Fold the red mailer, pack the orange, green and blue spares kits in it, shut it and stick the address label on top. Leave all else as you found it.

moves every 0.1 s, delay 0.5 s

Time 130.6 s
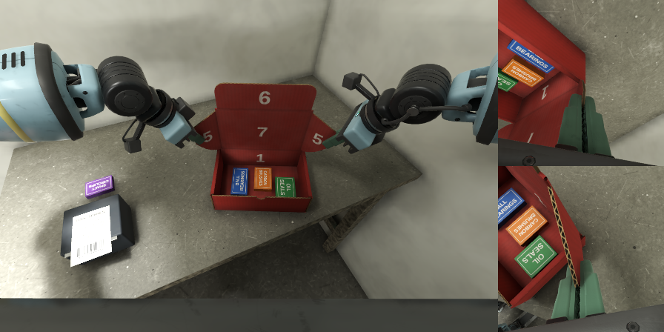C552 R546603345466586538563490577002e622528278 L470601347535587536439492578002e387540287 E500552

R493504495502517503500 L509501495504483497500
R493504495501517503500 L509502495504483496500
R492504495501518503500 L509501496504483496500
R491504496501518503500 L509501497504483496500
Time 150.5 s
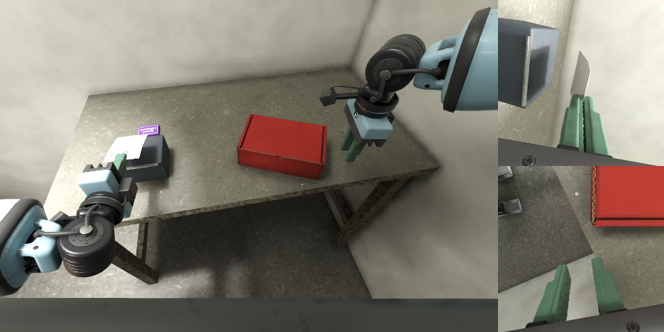C552 R557603337500600500501500600025e611524286 L427599332481517597497402517000e369559265 E500552

B541505475
B529504482
B512502492
hold
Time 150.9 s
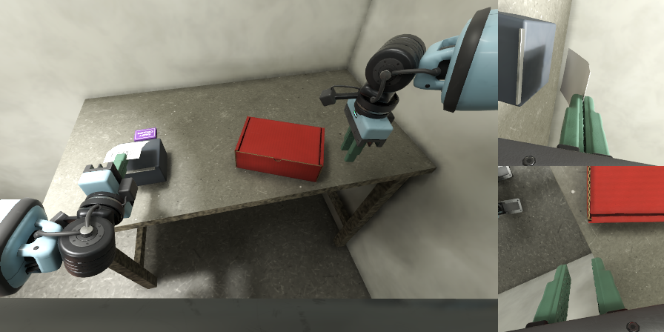C552 R557602338500600500501500600025e612524289 L427598332481517597497401517000e369559270 E500552

hold
hold
hold
hold
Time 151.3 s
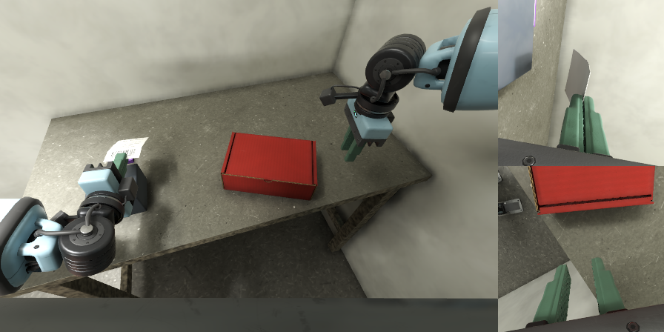C553 R557603337500600499501501600025e611524285 L427599332481518597497402517000e369559264 E500552

hold
hold
R497500501500501500500 L513501503500511500500
R495501503 L527502507500521500500
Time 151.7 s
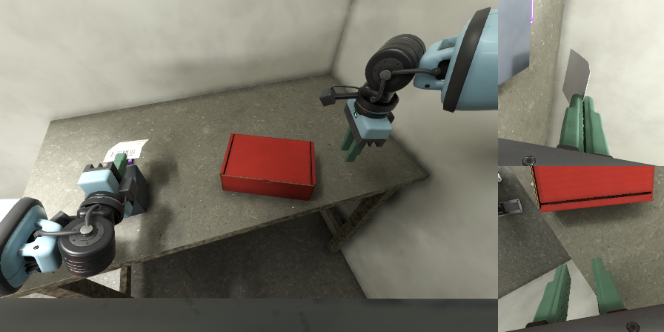C552 R557603338500600500501500600025e611524286 L427599332481517597497401517000e369559265 E500552

R493501504500501500500 L531502508500525500500
R494501504500502500500 L531501508500525500500
R494501503500502500500 L531501508500525500500e496490496
R494501503500502500500 L532502508500526500500e498490500
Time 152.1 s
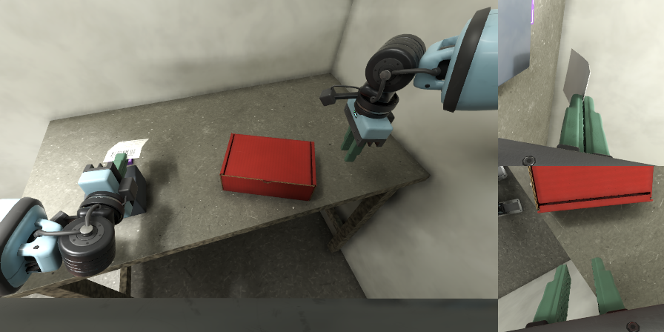C552 R557603338500600500501500600025e610524286 L428599332483517597497401517000e368559264 E500552

R494501503 L532503508499526501500
R494501503500502500500 L531503507499526501500
R494500504 L531501507500525500500
R494501503500501500500 L530502507500524500500
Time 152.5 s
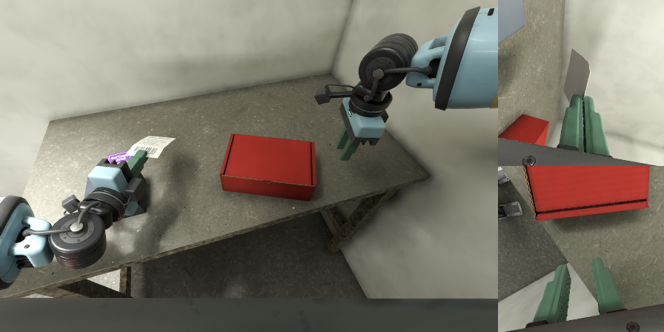C552 R555603339500600500504500600025e608524288 L442599336519517597503401516000e366555261 E500552

R495501502500501500500 L523502506499519500500
R497500502 L514502504499512500500
R498500501500501500500 L511500502500509500500
R498500501 L511500502500509500500
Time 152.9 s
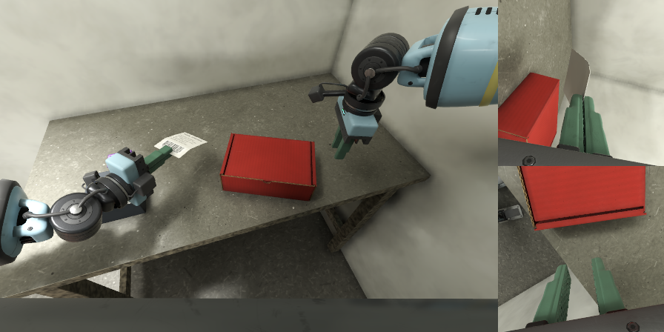C552 R552603340500600500507500600025e606524290 L455599340554517582510401514000e367554263 E500552

R498500501 L511501503500509500500
R497500502500501500500 L513502504500510500500
R497501502 L516501505500512500500
R497501502500501500500 L517500504500514500500
